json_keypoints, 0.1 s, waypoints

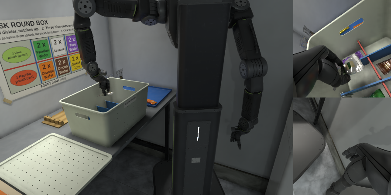R -41 -269 573, -21 0 -98, 98 0 -21, 81, tips 13 -10 103, 18 89 104, 3 90 105, -11 90 102, -24 88 86. L 89 477 879, -16 -6 -99, -93 35 13, 9, tips 13 -24 104, 13 -54 105, 5 -37 61, -8 -34 54, -17 -33 49. Base. Camera -981 261 1317, 91 -1 -41, -3 -100 -3
{"right": {"points": [-15.5, -268.9, 690.2, -89.7, -268.7, 583.3, 8.7, -268.8, 562.3], "thumb": [12.5, -10.4, 103.3], "index": [17.7, 89.1, 104.2], "middle": [3.3, 89.7, 105.3], "ring": [-10.5, 90.0, 102.2], "little": [-23.7, 87.9, 85.7]}, "left": {"points": [107.9, 484.2, 996.9, 75.3, 481.8, 880.5, 102.1, 471.8, 876.8], "thumb": [12.5, -24.0, 104.1], "index": [12.7, -53.9, 105.1], "middle": [5.5, -36.9, 60.9], "ring": [-8.0, -34.2, 54.4], "little": [-17.5, -32.9, 48.8]}, "base": [0.0, 0.0, 0.000]}

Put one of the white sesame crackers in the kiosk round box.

{"right": {"points": [-14.6, -269.6, 689.9, -88.8, -269.1, 583.0, 9.6, -269.2, 562.0], "thumb": [12.5, -10.3, 103.3], "index": [17.8, 89.0, 104.3], "middle": [3.3, 89.6, 105.3], "ring": [-10.6, 89.9, 102.2], "little": [-23.7, 87.8, 85.8]}, "left": {"points": [107.8, 480.3, 938.9, 75.4, 479.1, 822.5, 101.1, 469.5, 818.8], "thumb": [12.6, -24.4, 103.5], "index": [12.7, -51.8, 104.3], "middle": [5.4, -36.9, 60.6], "ring": [-8.1, -34.2, 53.8], "little": [-17.2, -32.9, 48.8]}}
